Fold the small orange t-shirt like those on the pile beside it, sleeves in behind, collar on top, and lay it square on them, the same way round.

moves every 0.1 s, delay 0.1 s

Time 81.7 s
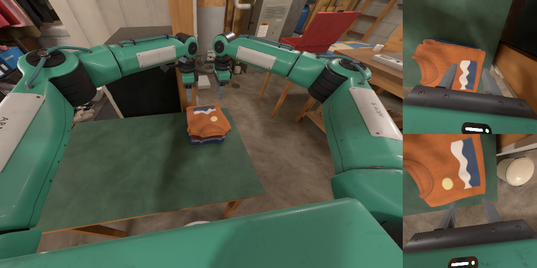C549 R518594399499600500484500599054e591547339 L481595392500600500485499599054e419537323 E491549

R510490481 L492490479
R511489479500500500506 L491490476500500499506e481492495
R512489477 L491489474e479489492
R514488475499500500506 L490487472500500500506
R516487473 L489487469
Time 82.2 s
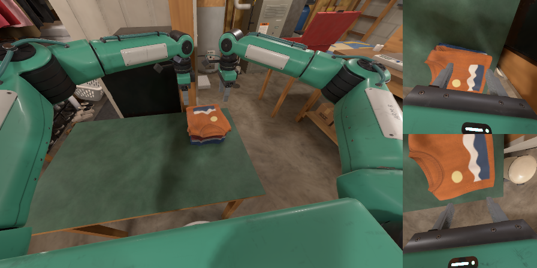C549 R524590390499600501484499599069e600546335 L478591383500600501485499599069e409532319 E491549

R516486471500500500507 L488485468499500500507
R516486470e523494486 L487485467
R517485470500500500507 L487485466500500500508
R517484469 L487485465500500500500
R517485469499500500507 L487485465499500500506e478489485
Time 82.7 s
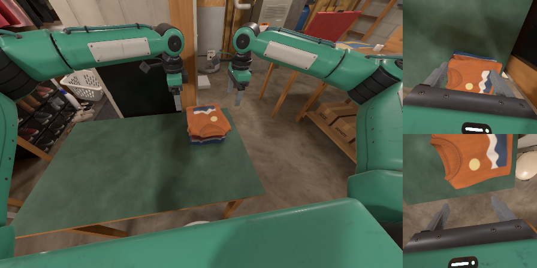C549 R533584376499600501484499599089e612544328 L472584367500600501485499599090e396527313 E491549

R517486470 L487485466
R517486471499500499506 L488486467500500500506
R515486473 L489486469
R514487474499500500505 L489487470499500500505
R513489476 L490488473
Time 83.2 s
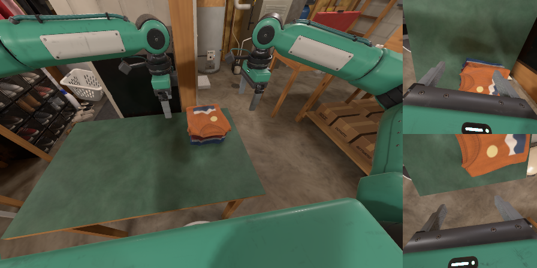C549 R541577361500600500484500599102e623542320 L466577350500600501485499599101e385522305 E491549

R512490479500500500503e513496487 L491490476499500500504e488493488
R510490482 L492491479
R508492484 L493492482
R505495490 L496495489500500500500
hold
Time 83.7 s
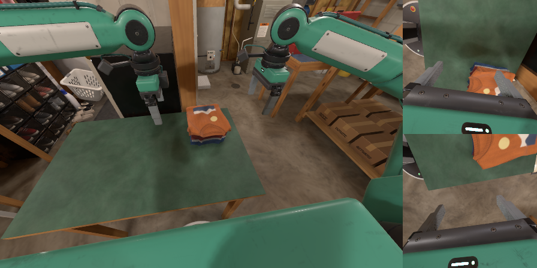C549 R548572351499600501484499599110e630541313 L462572339500600500485500599110e378519299 E491549

hold
hold
R499499498 L499499498
hold
hold
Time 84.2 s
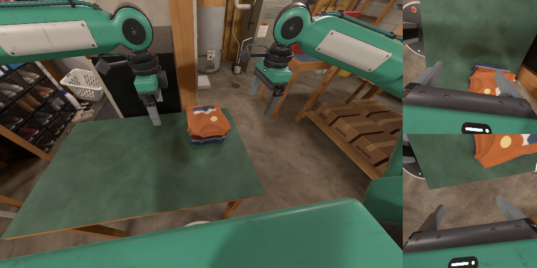C549 R548572351499600500484500599110e630541313 L462572338500600500485500599110e378518298 E491549

R500499498
hold
R499499498
R499499498
hold
